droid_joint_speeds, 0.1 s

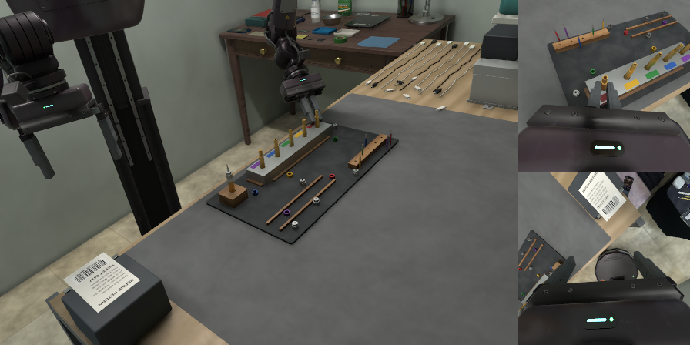R joints 10 -4 -24 113 2 -114 32, 460 -53 221, 16 7 -99, -16 -98 -10, 110. L joints 23 90 -127 101 64 -6 -100, 218 488 55, 76 1 -65, 1 -100 0, 10. Torso joints 835. Base. Camera 1133 91 539, -82 20 -54, 31 94 -13

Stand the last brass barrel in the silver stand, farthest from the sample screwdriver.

[0.00, 0.00, 0.00, 0.00, 0.00, 0.00, 0.00, 0.00, 0.00, 0.00, 0.00, 0.00, 0.00, 0.00, 0.00, 0.81, 0.000, 0.000, 0.000, 0.00]
